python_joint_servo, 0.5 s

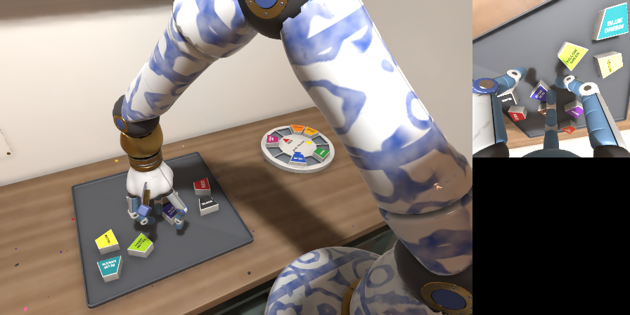R joints -33 37 -1 102 0 42 -8, 459 251 862, 0 0 -100, 77 64 0, 40, tips 0 -53 147, 14 8 147, -13 8 146. Torso joints 525. Base. Camera -7 309 1385, 69 -36 -63, -45 -89 3
arm.servo_j([-0.569, 0.645, -0.009, 1.776, 0.006, 0.726, -0.138])
arm.gripper.move(0.040)
arm.move_thumb(0.000, -0.053, 0.147)
arm.move_index(0.014, 0.008, 0.147)
arm.move_middle(-0.013, 0.008, 0.146)
torso.move(0.525)
base.move(0.000, 0.000, 0.000)

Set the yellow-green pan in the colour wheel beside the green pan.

arm.servo_j([-0.686, 0.710, -0.011, 1.672, -0.003, 0.762, -0.009])
arm.move_middle(-0.014, 0.008, 0.146)
